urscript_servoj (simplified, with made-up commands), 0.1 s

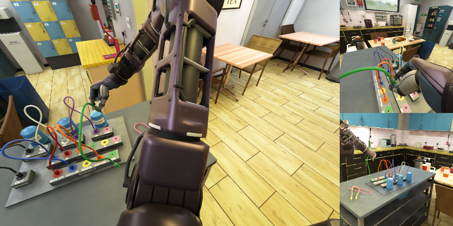R joints 11 138 -59 108 32 42 120, 333 -433 295, 18 59 -79, 96 -28 0, 2, tips 13 29 104, 14 51 105, 6 38 53, -9 36 47, -18 35 42. Torso joints 722. Base. Head -86 41. Camera 56 -87 590, 5 -75 -66, -100 -7 0
servoj([0.2001, 2.4128, -1.0370, 1.8823, 0.5598, 0.7314, 2.1010])
rq_move(247)
set_thumb([0.013, 0.029, 0.104])
set_index([0.014, 0.051, 0.105])
set_middle([0.006, 0.038, 0.053])
set_ring([-0.009, 0.036, 0.047])
set_little([-0.018, 0.035, 0.042])
set_torso([0.722])
set_base([0.000, 0.000, 0.0000])
set_head([-1.4987, 0.7233])

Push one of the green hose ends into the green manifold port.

servoj([0.1994, 2.4127, -1.0366, 1.8816, 0.5599, 0.7323, 2.1019])
rq_move(255)
set_thumb([0.015, 0.042, 0.100])
set_index([0.015, 0.039, 0.101])
set_ring([-0.009, 0.035, 0.047])
set_little([-0.018, 0.034, 0.043])
